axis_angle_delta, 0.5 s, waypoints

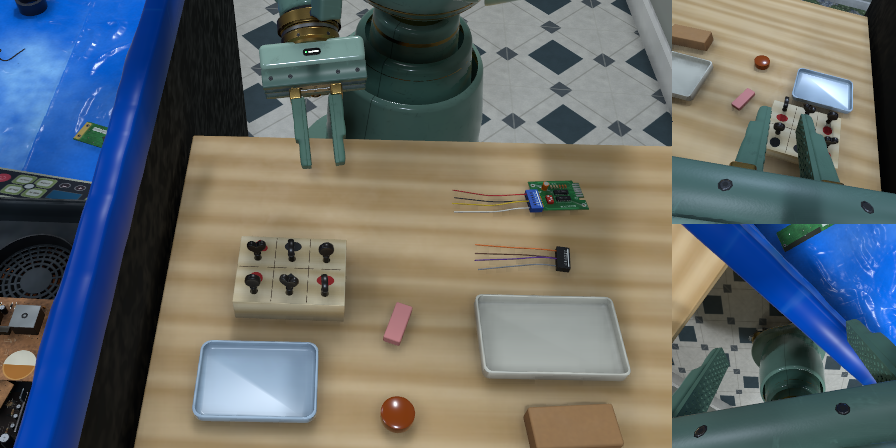R 520 -78 204, 0 0 -100, 0 -100 0, 110. L 665 239 160, 63 57 -53, 64 -76 -7, 25. Camera 1094 542 721, -51 -34 -79, -57 82 2

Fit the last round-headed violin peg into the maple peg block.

right position: 0.0 0.0 0.0; rotation: 0.04 -1.00 0.04 0.1
left position: -0.1 -0.1 0.4; rotation: 0.68 0.13 0.72 0.2
